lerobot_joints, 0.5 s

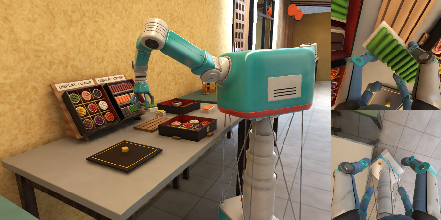R joints 77 79 -70 137 93 -83 -111, 326 -271 894, 0 -1 -100, -99 -10 0, 80, tips 0 -47 123, 47 0 123, 0 46 123, -46 0 123. L joints 46 127 -66 122 -69 62 -68, 261 548 907, 0 1 -100, 25 -97 -1, 67, tips 0 62 125, 30 0 124, 0 -19 91, -30 0 124. Torso joints 371. Base. Camera -928 861 1188, 91 -34 -24, -35 -93 -4
{"right_j1.pos": 77.0, "right_j2.pos": 79.2, "right_j3.pos": -70.4, "right_j4.pos": 137.2, "right_j5.pos": 93.3, "right_j6.pos": -82.8, "right_j7.pos": -111.2, "right_grip.pos": 63, "right_thumb_x.pos": 0.0, "right_thumb_y.pos": -46.7, "right_thumb_z.pos": 123.1, "right_index_x.pos": 47.0, "right_index_y.pos": 0.0, "right_index_z.pos": 123.3, "right_middle_x.pos": 0.0, "right_middle_y.pos": 46.3, "right_middle_z.pos": 123.0, "right_ring_x.pos": -46.4, "right_ring_y.pos": 0.0, "right_ring_z.pos": 123.0, "left_j1.pos": 46.2, "left_j2.pos": 127.5, "left_j3.pos": -65.9, "left_j4.pos": 121.8, "left_j5.pos": -69.5, "left_j6.pos": 61.8, "left_j7.pos": -68.4, "left_grip.pos": 53, "left_thumb_x.pos": 0.0, "left_thumb_y.pos": 61.6, "left_thumb_z.pos": 124.5, "left_index_x.pos": 29.7, "left_index_y.pos": 0.0, "left_index_z.pos": 124.4, "left_middle_x.pos": 0.0, "left_middle_y.pos": -19.0, "left_middle_z.pos": 90.9, "left_ring_x.pos": -30.3, "left_ring_y.pos": 0.0, "left_ring_z.pos": 124.0, "t1.pos": 371.4, "forward.pos": 0.0, "left.pos": 0.0, "turn_left.pos": 0.0}

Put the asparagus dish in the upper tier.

{"right_j1.pos": 77.0, "right_j2.pos": 79.2, "right_j3.pos": -70.5, "right_j4.pos": 137.1, "right_j5.pos": 93.3, "right_j6.pos": -82.8, "right_j7.pos": -111.2, "right_grip.pos": 63, "right_thumb_x.pos": 0.0, "right_thumb_y.pos": -47.0, "right_thumb_z.pos": 123.1, "right_index_x.pos": 46.8, "right_index_y.pos": 0.0, "right_index_z.pos": 123.3, "right_middle_x.pos": 0.0, "right_middle_y.pos": 46.6, "right_middle_z.pos": 123.0, "right_ring_x.pos": -45.8, "right_ring_y.pos": 0.0, "right_ring_z.pos": 123.1, "left_j1.pos": 48.8, "left_j2.pos": 111.5, "left_j3.pos": -55.3, "left_j4.pos": 119.1, "left_j5.pos": -76.3, "left_j6.pos": 72.9, "left_j7.pos": -67.0, "left_grip.pos": 41, "left_thumb_x.pos": 0.0, "left_thumb_y.pos": 46.6, "left_thumb_z.pos": 126.0, "left_index_x.pos": 29.0, "left_index_y.pos": 0.0, "left_index_z.pos": 124.3, "left_middle_x.pos": 0.0, "left_middle_y.pos": -19.1, "left_middle_z.pos": 91.0, "left_ring_x.pos": -30.3, "left_ring_y.pos": 0.0, "left_ring_z.pos": 123.7, "t1.pos": 371.5, "forward.pos": 0.0, "left.pos": 0.0, "turn_left.pos": 0.0}
